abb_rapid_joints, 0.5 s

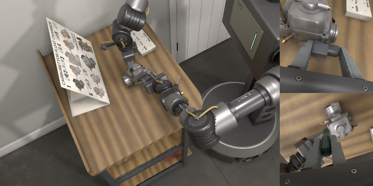R joints 121 1 -129 78 -59 38 -16, 594 -86 990, 0 0 -100, 3 -100 0, 18. L joints 85 17 -119 99 -5 -10 -94, 523 -86 834, 20 -79 -58, -97 -24 0, 50. Torso joints 673. Base. Camera 623 654 1989, -3 -50 -86, -96 26 -12
T_ROB_R: MoveAbsJ [120.7,1.3,-128.5,77.5,-59.4,37.7,-15.9], vmax, fine, tool0;
T_ROB_R: g_MoveTo 17.6;
T_ROB_L: MoveAbsJ [85.3,16.6,-118.5,99.5,-5.5,-9.7,-94.3], vmax, fine, tool0;
T_ROB_L: g_MoveTo 50.3;
Set_torso [672.6];
Set_base [0.0,0.0,0.0];

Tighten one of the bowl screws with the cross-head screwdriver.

T_ROB_R: MoveAbsJ [120.3,1.7,-128.4,77.9,-58.9,37.2,-16.1], vmax, fine, tool0;
T_ROB_R: g_MoveTo 1.5;
T_ROB_L: MoveAbsJ [85.3,16.6,-118.6,99.5,-5.5,-9.9,-94.5], vmax, fine, tool0;
T_ROB_L: g_MoveTo 40.9;
